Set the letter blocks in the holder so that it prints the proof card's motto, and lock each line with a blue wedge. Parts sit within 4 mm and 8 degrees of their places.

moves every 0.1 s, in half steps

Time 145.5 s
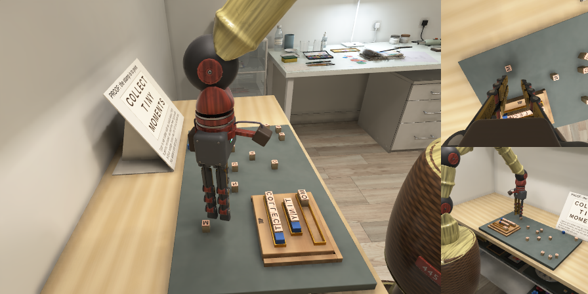C532 R495596350500600501520499598032e575456350

R449520488499452502500
R467510493499468502500
R483500498501484503500
hold
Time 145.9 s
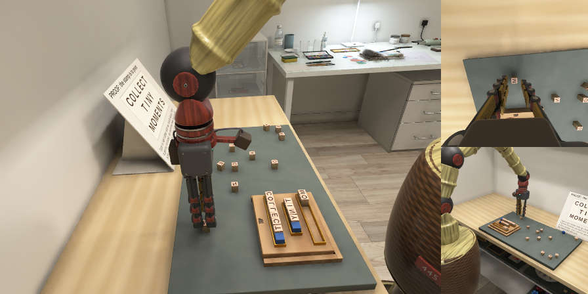C532 R488598349500600501500499600032e569461349

R503496499499500502500
hold
hold
R503504499
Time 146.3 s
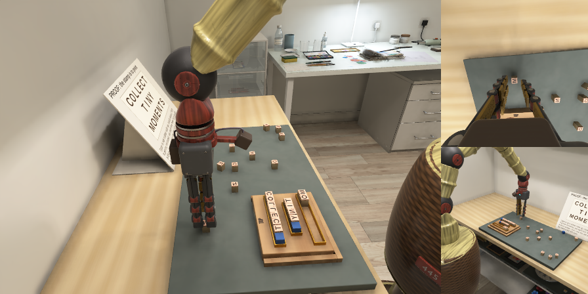C532 R488598349499600500500500600032e569461349

R503512499
R503522499
R503528499
R503522499
